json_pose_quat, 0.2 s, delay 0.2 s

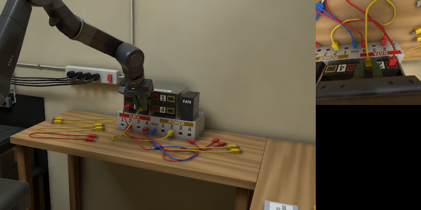R 565 -362 116, 43 -7 -90, 16 99 0, 16. Camera -706 -683 494, 94 19 -27, 20 -98 2
{"arm": {"position": [0.565, -0.362, 0.116], "rotation": [0.223, 0.077, 0.972, -0.018], "gripper": 0.016}}

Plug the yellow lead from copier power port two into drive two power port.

{"arm": {"position": [0.578, -0.364, 0.115], "rotation": [0.245, 0.076, 0.966, -0.017], "gripper": 0.000}}
